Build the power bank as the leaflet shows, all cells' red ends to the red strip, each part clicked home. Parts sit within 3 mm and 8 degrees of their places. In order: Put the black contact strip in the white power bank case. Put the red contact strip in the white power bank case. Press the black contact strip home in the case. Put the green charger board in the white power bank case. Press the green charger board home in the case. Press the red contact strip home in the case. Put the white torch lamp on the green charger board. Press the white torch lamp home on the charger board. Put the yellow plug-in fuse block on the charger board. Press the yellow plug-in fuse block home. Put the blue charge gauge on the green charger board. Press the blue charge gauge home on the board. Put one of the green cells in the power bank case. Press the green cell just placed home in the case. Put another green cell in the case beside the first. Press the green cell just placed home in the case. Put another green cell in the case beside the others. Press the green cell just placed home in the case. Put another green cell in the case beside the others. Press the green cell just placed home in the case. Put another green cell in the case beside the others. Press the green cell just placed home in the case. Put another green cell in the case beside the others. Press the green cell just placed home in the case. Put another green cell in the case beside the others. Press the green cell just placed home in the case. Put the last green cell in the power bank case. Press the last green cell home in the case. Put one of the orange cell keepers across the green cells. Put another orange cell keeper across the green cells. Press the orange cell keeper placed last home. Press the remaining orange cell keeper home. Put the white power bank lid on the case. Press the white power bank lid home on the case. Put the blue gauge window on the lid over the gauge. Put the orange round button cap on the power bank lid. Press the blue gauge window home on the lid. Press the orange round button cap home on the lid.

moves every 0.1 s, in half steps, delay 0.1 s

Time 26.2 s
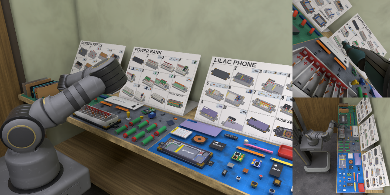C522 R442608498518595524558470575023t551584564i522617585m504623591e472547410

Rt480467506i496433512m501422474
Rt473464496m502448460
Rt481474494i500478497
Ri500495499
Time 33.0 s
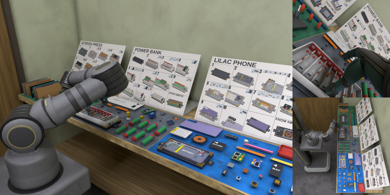C522 R440611496508599512560486579081t512490602i518589604m504589605e473550411

Rt504506502i500496501m500496500
R503504499t504507502i500497501m500497500
R504486502t504508502
R524472506504504495500t503507502
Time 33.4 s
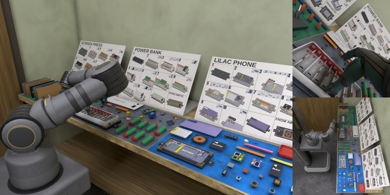C522 R440611495508599511560486579081t513491603i518586605m504587605e473550410

R547462511503506499500t500502501
R585464514499510502500t498497501e511500468
R620474520496516505500e516508468
R646484525492518508500t498498500e516514472
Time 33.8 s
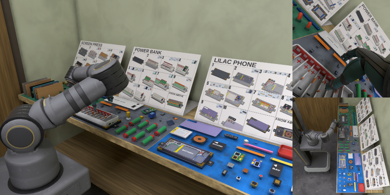C522 R449606498509599511563485576080t514494604i518586605m504587605e473548407

R658490526490520509500t499499500e516522483
R665496526490520509500
R665500526492522509500
R659508524492520508500
